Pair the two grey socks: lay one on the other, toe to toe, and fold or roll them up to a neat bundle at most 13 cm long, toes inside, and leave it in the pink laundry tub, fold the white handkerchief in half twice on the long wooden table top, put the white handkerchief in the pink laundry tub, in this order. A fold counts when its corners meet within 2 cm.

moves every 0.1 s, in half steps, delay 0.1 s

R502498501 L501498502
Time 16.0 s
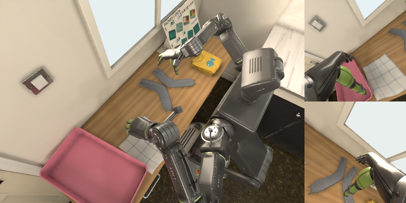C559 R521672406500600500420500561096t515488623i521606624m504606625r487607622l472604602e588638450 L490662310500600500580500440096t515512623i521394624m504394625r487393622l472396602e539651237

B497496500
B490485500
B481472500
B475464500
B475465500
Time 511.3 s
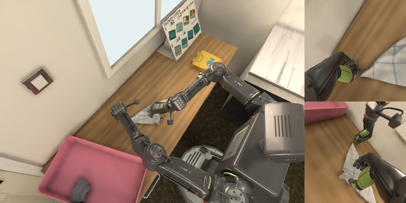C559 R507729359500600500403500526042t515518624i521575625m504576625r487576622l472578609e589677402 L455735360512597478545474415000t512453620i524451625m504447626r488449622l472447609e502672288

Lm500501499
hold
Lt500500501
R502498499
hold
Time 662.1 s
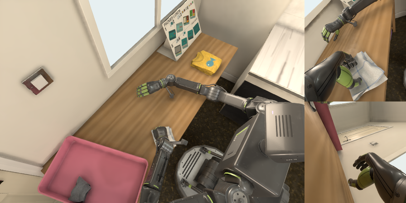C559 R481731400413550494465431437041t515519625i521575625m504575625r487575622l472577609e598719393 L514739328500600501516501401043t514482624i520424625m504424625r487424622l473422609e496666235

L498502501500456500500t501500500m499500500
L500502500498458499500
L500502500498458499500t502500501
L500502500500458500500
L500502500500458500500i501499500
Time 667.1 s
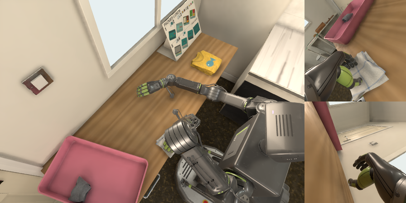C559 R481731401414550494464431437041t515519625i521575625m504575625r487575622l472577609e599719393 L524738320499600500579501561043t515483624i521425626m504424626r487424622l473422609e523632295

R553454510492516483500e577474558 L483440508499520502500t501499500i500500499m500500499e463496447
R564448510489518480500 L471436514499534502500m500501499e460500438
R569444512488518478500 L459442519499546504500e457506435
R571446513486520475500 L450448521501552504500e465502435
R573450513487520473500 L450452521501552504500
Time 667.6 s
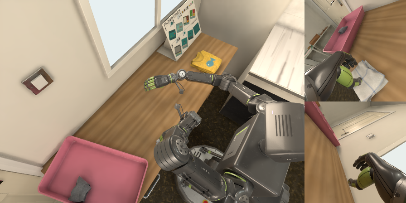C559 R496720405423564502444434450041t515519625i521575625m504575625r487575622l472577609e620708410 L518724323497600499592503540043t515482624i521424625m504424625r487424622l473422609e514632281

R577458514485522473500 L453456517500552506500
R580468517486524471500 L457462512502552509500
R582474520484524470500 L458468508503552509500
R582476520484526470500 L458470508503552509500
R582478520484526468500 L460470509504550507500
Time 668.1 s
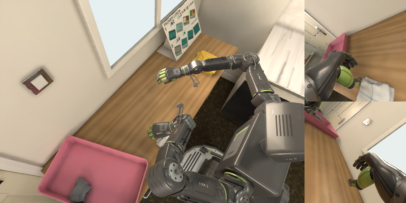C559 R518710411443582508420447472041t515519625i521575625m504575625r487575622l472577609e639675419 L505714328492600502599509491042t515482624i521424625m504424625r487424622l473422609e509630263

R582478520484526468500 L461472505504548507500e478530420
R578480519486524471500 L465474504504544507500e480532427
R572480517487522473500 L470478504502538507500e486530442
R564482515488520476500 L474482503503530505500e487534452
R554486514490516478500 L480486503503522503500e488532463
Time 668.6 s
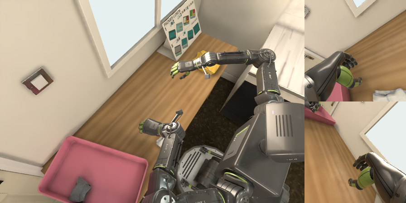C559 R541705417468595506405468499041t515519625i521575625m504575625r487575622l472577609e654668417 L495707330487599508585516450042t515482624i521424625m504424625r487424622l473422609e505636244

R545488511491512483500 L487488500501514502500
R535488508493510488500
R524492505496506493500
hold
hold
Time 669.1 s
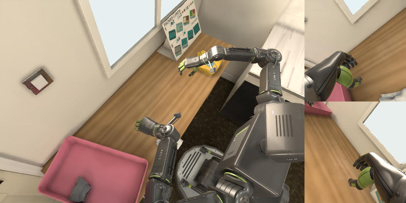C559 R553703420482598502402482512041t515519625i521575625m504575625r487575622l472577609e660667415 L492705331486599510579517441042t515482624i521424625m504424625r487424622l473422609e503640238

R499496498501500498500
hold
hold
hold
hold
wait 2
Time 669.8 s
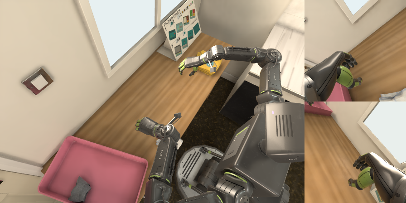C559 R553702420483599502402483512041t515519625i521575625m504575625r487575622l472577609e659667415 L492705331486599510579517441042t515482624i521424625m504424625r487424622l473422609e503640238

B499501500
B493505500
L501498496 B483512500
B471519500
B461526500
B455531500
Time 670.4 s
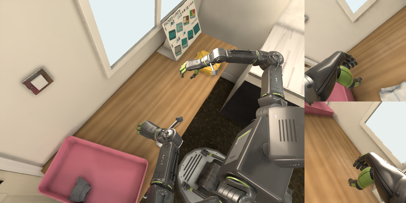C559 R555703413483599501402483512041t515519625i521575625m504575625r487575622l472577609e662667407 L494705324486599510579517441042t515482624i521424625m504424625r487424622l473422609e506640230

R501498496 B451534500
B450534500
B453532500
B458528500
B465523500
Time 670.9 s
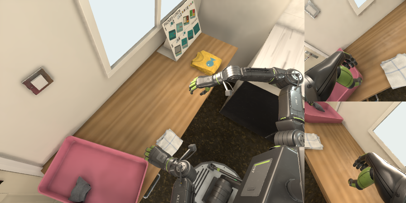C559 R566702381483599502402483512041t515519625i521575625m504575625r487575622l472577609e672667378 L505705292486598511579517441042t515482624i521424625m504424625r487424622l473422609e516640201

B474517500
B485510500
hold
hold
hold
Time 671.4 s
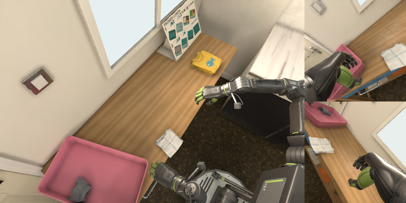C559 R571702367483599502402483512041t515519625i521575625m504575625r487575622l472577609e677667364 L510705278486598511579518441042t515482624i521424625m504424625r487424622l473422609e521640187

hold
hold
hold
hold
hold
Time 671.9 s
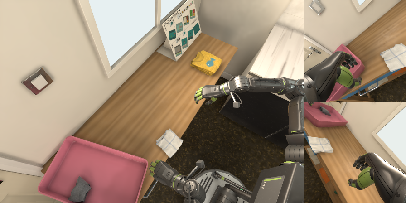C559 R570702368483599502402483512041t515519625i521575625m504575625r487575622l472577609e677667364 L510705279486599510579517441042t515482624i521424625m504424625r487424622l473422609e521640187

hold
Le488524497
Le478552491
L499498496e475562493
Le477564493
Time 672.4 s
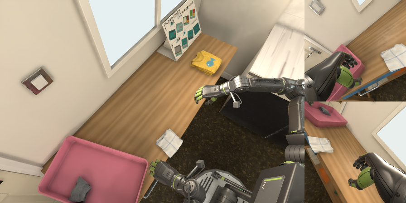C559 R570703369483599502402483512041t515519625i521575625m504575625r487575622l472577609e677667364 L510705280486599510579517441042t515482624i521424625m504424625r487424622l473422609e519646186

Le480562496
L501498496e484562499
Le486562504
Le488560505
L501500498e491556508
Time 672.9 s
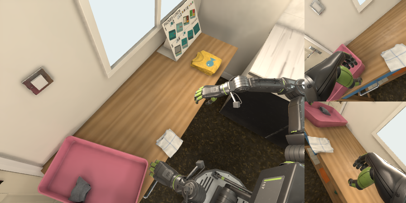C559 R570702369483599502402483512041t515519625i521575625m504575625r487575622l472577609e677667364 L510705280486599510579517441042t515482624i521424625m504424625r487424622l473422609e513663186

Le493562510
L501498498e494562513
Le498560514
L499498496e500562515
Le504564522
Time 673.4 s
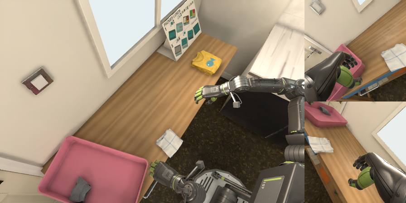C559 R570702369483599502402483512041t515519625i521575625m504575625r487575622l472577609e677667364 L510705280486598510579517441042t515482624i521424625m504424625r487424622l473422609e512679189

L501500498e504564520
L501500498e508562523
Le512566531
L501498498500498500500e516566538
L499500498e520566539
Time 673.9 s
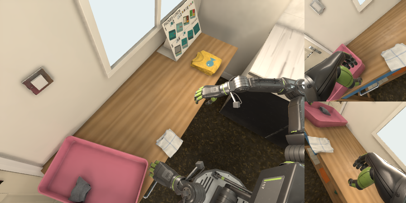C559 R570703369483599502402483512041t515519625i521575625m504575625r487575622l472577609e677667364 L510705280486598511578518441042t515482624i521424625m504424625r487424622l473422609e514697195

L499500498500500500500e524564540
L501500496e527562543
L501500496e532558547
L502502499t500501500m500499500r500499500l500499500e534552548
L516506501503500503500e522532523
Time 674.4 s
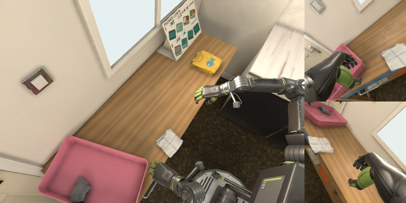C559 R570702369483599502402483512041t515519625i521575625m504575625r487575622l472577609e677667364 L510705279486598511579518441042t515482624i521424625m504424625r487424622l473422609e520714206

L536510506507500511500e506512495
L553518510511498518500e507512492
L569526514515498521500
L578532517517500522500
L582536520518500524500
